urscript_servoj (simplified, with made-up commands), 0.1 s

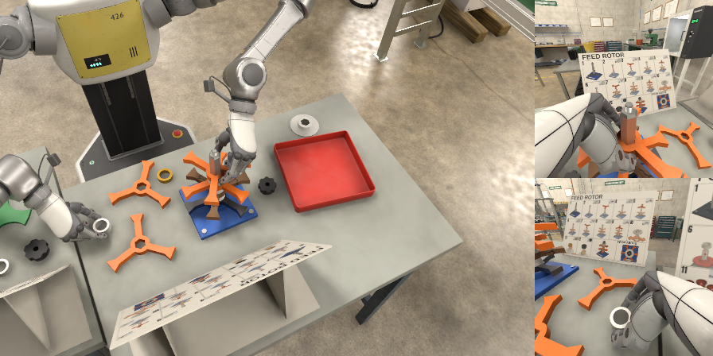R joints 35 66 -30 112 -110 53 -125, 584 -192 20, 0 55 -84, 100 1 0, 26, tips 14 20 134, 16 76 136, 7 49 68, -11 47 60. L joints 102 73 -103 125 55 -33 110, 641 109 158, 1 -54 -84, -100 -1 0, 29, tips 13 -18 134, 16 -78 136, 7 -47 80, -11 -43 71. Torso joints 553. Base. Camera 1185 -99 997, -47 30 -83, 46 89 6
right: servoj([0.6071, 1.1566, -0.5164, 1.9500, -1.9216, 0.9236, -2.1809])
right: rq_move(191)
right: set_thumb([0.014, 0.020, 0.134])
right: set_index([0.016, 0.076, 0.136])
right: set_middle([0.007, 0.049, 0.068])
right: set_ring([-0.011, 0.047, 0.060])
left: servoj([1.7830, 1.2690, -1.7904, 2.1845, 0.9599, -0.5799, 1.9199])
left: rq_move(185)
left: set_thumb([0.013, -0.018, 0.134])
left: set_index([0.016, -0.078, 0.136])
left: set_middle([0.007, -0.047, 0.080])
left: set_ring([-0.011, -0.043, 0.071])
set_torso([0.553])
set_base([0.000, 0.000, 0.0000])

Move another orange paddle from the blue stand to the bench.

right: servoj([0.6068, 1.1592, -0.5149, 1.9514, -1.9189, 0.9238, -2.1812])
right: rq_move(166)
right: set_thumb([0.013, 0.013, 0.134])
right: set_index([0.016, 0.086, 0.136])
right: set_middle([0.007, 0.047, 0.075])
right: set_ring([-0.011, 0.046, 0.065])
left: servoj([1.7803, 1.2704, -1.7896, 2.1879, 0.9550, -0.5809, 1.9230])
left: rq_move(197)
left: set_thumb([0.014, -0.023, 0.134])
left: set_index([0.016, -0.077, 0.136])
set_base([0.000, 0.000, 0.0003])
